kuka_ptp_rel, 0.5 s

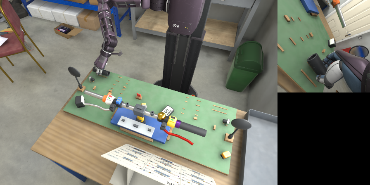R joints 95 82 -125 116 28 -51 58, 434 -397 904, 0 -34 -94, 100 1 0, 26, tips 13 19 104, 19 57 105, 4 57 105, -8 34 51, -17 33 47. Torso joints 702. Base. Camera 1042 162 1725, -53 -27 -80, -39 92 -5

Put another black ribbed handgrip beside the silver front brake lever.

PTP_REL {A1 1.17, A2 -15.89, A3 5.72, A4 -18.91, A5 15.81, A6 1.94, A7 -8.64}
GRIP(11.1)
SET_ring({ring_x 0.1, ring_y 0.9, ring_z -2.3})
SET_little({little_x -0.7, little_y 0.8, little_z -3.0})
